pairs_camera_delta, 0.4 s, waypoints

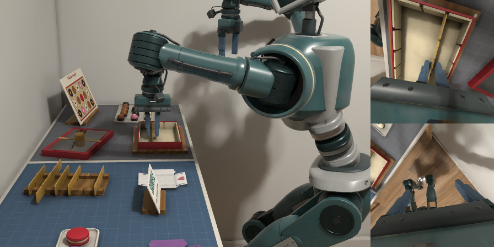R 156 -255 1570, -2 95 30, 46 -25 85, 110. L -104 28 1388, -2 96 29, -100 1 -9, 16. Base. Camera 467, 2 -95 -30

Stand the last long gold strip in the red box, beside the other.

R: position x=+0 y=+0 z=+0 | L: position x=-15 y=-23 z=-32 rotation rx=-0.4 ry=+0.0 rz=+0.0 | base forward=+0 left=+0 turn_left=+0.0
